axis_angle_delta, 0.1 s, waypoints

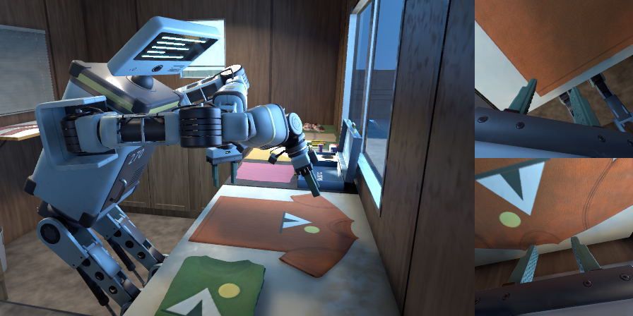R 688 -68 898, 45 -2 -89, 4 100 0, 56. L 396 2 881, 0 0 -100, -77 -64 0, 56. Base. Camera 605 -1037 1256, -15 95 -27, 99 16 -1

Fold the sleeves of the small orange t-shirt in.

right position: 1.2 0.6 -0.7; rotation: 0.01 0.97 0.26 2.5
left position: -0.3 -0.2 -0.6; rotation: -0.03 0.01 1.00 5.0
